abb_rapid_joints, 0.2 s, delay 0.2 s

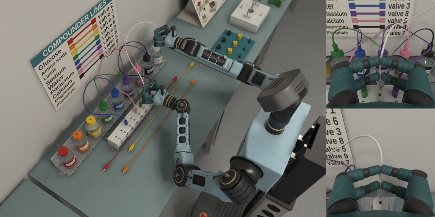R joints 43 35 -27 81 5 -26 128, 759 -316 221, 100 0 -3, 0 -100 0, 0, tips 19 -6 109, 19 7 109, -19 8 108, -19 -9 109. L joints 39 0 -56 84 -46 -61 161, 646 -36 145, 100 0 -4, 0 -100 -1, 0, tips 19 6 108, 19 -7 109, -19 -9 109, -19 8 108. Torso joints 662. Base. Camera 109 665 1281, 29 -48 -83, -85 -53 1
T_ROB_R: MoveAbsJ [43.4,34.5,-26.8,80.8,4.9,-26.4,128.2], vmax, fine, tool0;
T_ROB_R: g_MoveTo 0.0;
T_ROB_R: Set_thumb [18.6,-6.0,108.5];
T_ROB_R: Set_index [18.6,6.8,108.8];
T_ROB_R: Set_middle [-18.6,8.2,108.0];
T_ROB_R: Set_ring [-18.6,-8.6,108.8];
T_ROB_L: MoveAbsJ [39.0,0.5,-56.3,84.2,-45.7,-60.6,160.7], vmax, fine, tool0;
T_ROB_L: g_MoveTo 0.0;
T_ROB_L: Set_thumb [18.6,5.9,108.3];
T_ROB_L: Set_index [18.6,-6.8,108.6];
T_ROB_L: Set_middle [-18.6,-8.5,108.5];
T_ROB_L: Set_ring [-18.6,8.3,108.4];
Set_torso [661.7];
Set_base [0.0,0.0,0.0];

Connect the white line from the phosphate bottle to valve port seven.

T_ROB_R: MoveAbsJ [43.7,33.7,-26.9,79.5,4.3,-25.9,128.1], vmax, fine, tool0;
T_ROB_R: Set_thumb [18.6,-2.5,106.5];
T_ROB_R: Set_index [18.6,2.8,105.8];
T_ROB_R: Set_middle [-18.6,5.2,106.0];
T_ROB_R: Set_ring [-18.6,-4.6,105.8];
T_ROB_L: MoveAbsJ [38.2,0.0,-55.7,83.4,-46.7,-59.5,160.8], vmax, fine, tool0;
T_ROB_L: Set_thumb [18.6,2.4,106.8];
T_ROB_L: Set_index [18.6,-2.8,106.6];
T_ROB_L: Set_middle [-18.6,-4.5,106.5];
T_ROB_L: Set_ring [-18.6,4.3,106.4];
Set_base [-0.1,-0.1,0.0];
